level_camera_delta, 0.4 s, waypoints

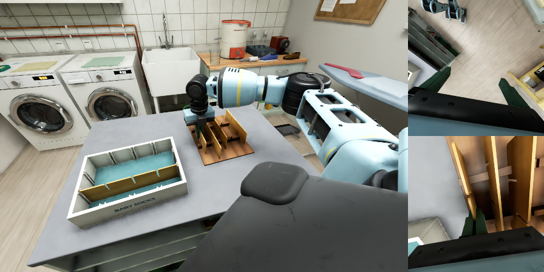R -18 424 498, 0 100 0, 95 0 31, 3. L -434 178 -201, 0 100 0, -69 0 -72, 110. Base. Head -46 41. Camera 469, 0 65 76, 100 0 0

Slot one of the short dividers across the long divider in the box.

R500494500500500500497
